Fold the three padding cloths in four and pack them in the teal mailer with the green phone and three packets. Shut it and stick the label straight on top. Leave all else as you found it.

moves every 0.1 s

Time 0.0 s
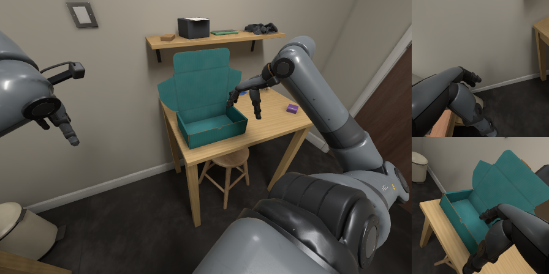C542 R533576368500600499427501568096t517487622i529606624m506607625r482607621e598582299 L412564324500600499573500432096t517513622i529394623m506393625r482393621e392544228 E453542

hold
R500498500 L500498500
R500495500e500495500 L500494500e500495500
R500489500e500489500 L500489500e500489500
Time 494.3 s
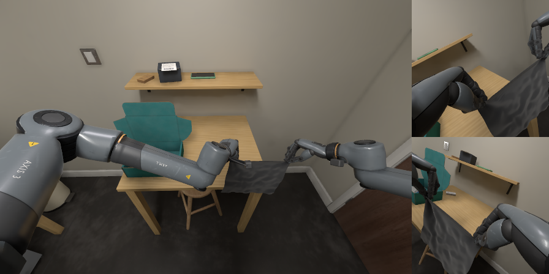C542 R583622349461592507468479593000t516540624i524549624m506552627r487548621e627544246 L528621348528595514478521405000t513459624i524451625m506449625r487453621e423554306 E500542

R500501518 L499502518
R500502516 L499503517e505498502
R500503516 L499503516
R500504515 L499504516
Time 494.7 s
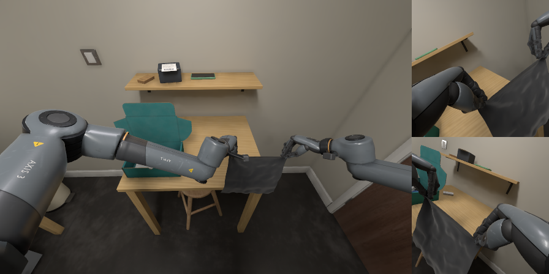C542 R583623355461592507468479593000t516540624i524549624m506552627r487548621e626548252 L528623354528595514478521405000t513459624i524451625m506449625r487453621e425554306 E500542

R500506515 L498506515
R500506514 L498506515
R500507514 L499507515
R501506514 L499508514
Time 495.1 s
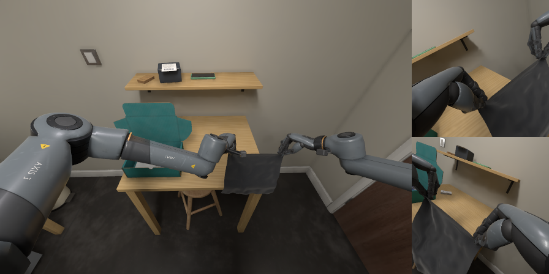C542 R582627362461592507468479593000t516540624i524549624m506552627r487548621e625553258 L528627361528595514478521405000t513459624i524451625m506449625r487453621e426556307 E500542

R501507513 L499508514
R500508512 L499508513
R500508512 L498508513
R500508511 L498508512
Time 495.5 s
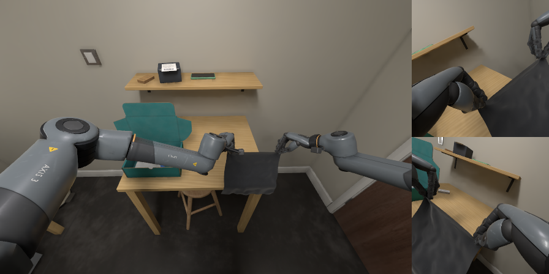C542 R582630368461592507468479593000t516540624i524549624m506552627r487548621e623557263 L528630367528595514478521405000t513459624i524451625m506449625r487453621e428559307 E500542

R500509510 L499509511e506503501
R500509510 L499510510
R500509509 L499509510
R501510509 L499510510
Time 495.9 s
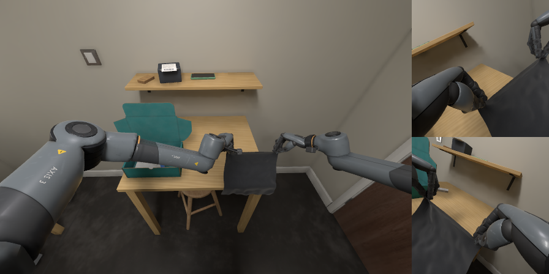C542 R582635372461592507468479593000t516540624i524549624m506552627r487548621e621561267 L528635371528595514478521405000t513459624i524451625m506449625r487453621e430562307 E500542

R500509509 L498509510
R500508509 L498508510
R501507509 L499508510
R500507508 L499507509
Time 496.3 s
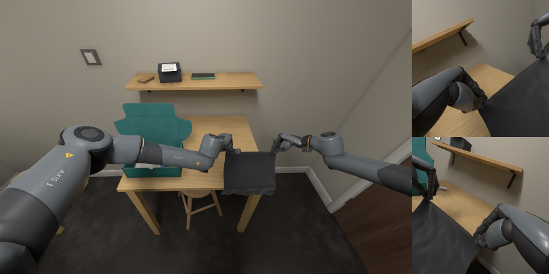C542 R582638376461592507468479593000t516540624i524549624m506552627r487548621e619565271 L528639375528595514478521405000t513459624i524451625m506449625r487453621e433565307 E500542

R500506508 L499505509
R501505508 L499504509
R500504508 L499504510
R500504508 L498504510
